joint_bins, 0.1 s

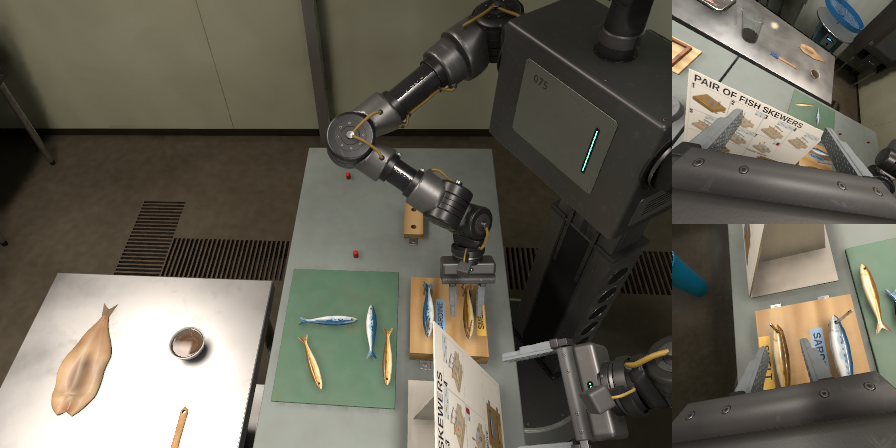R joints 76 1 -122 121 -41 -54 -50, 325 55 85, 26 46 -85, 87 -50 0, 45. L joints 82 82 -60 130 -58 3 -56, 488 351 415, 60 -47 -64, -42 -87 25, 110. Torso joints 883. Base. Camera 788 520 1164, -24 -59 -77, -88 46 -8

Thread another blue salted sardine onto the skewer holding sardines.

134 139 128 119 136 158 92 104 128 129 128 128 129 128 127 255 128 128 128 128
